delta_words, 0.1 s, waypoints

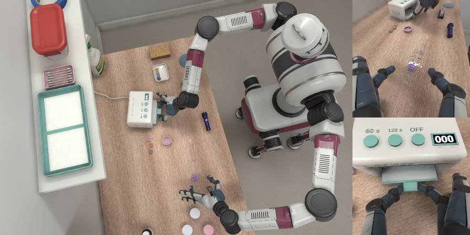R -100 1340 503, -58 81 8, 4 -7 100, 27, tips 0 -24 145, 23 90 139, 0 20 146, -23 90 139. L 89 1278 136, -43 60 67, 87 8 48, 72, tips 0 46 145, 23 -97 134, 0 -43 147, -23 -97 134. Camera 1360, -2 94 33, 100 2 0

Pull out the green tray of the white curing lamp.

R right 31 near 1 tipaway 0 close 14t500511497i500495503m500485495r500495503 L left 5 down 21 near 2 tipnear 8 cw 8 tipright 6 close 1t500499500i500495496m500500500r500495496
